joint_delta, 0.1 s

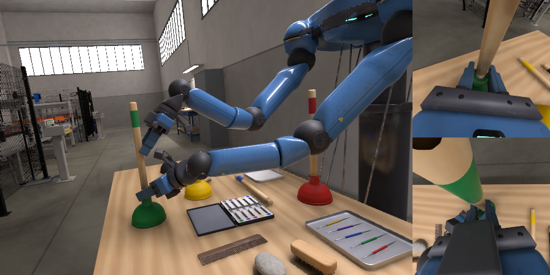R joints -14 47 73 -1 -81 1, 786 -44 227, 62 14 -77, 23 -97 1, 21. L joints -14 40 48 42 -32 133, 800 -43 89, 72 -54 -43, -60 -80 0, 32. Torso joints 624. Base. Camera 781 710 367, -25 -95 -16, -96 27 -9

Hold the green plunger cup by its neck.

R461515468377496675479 L500502497499501500468 B500500500
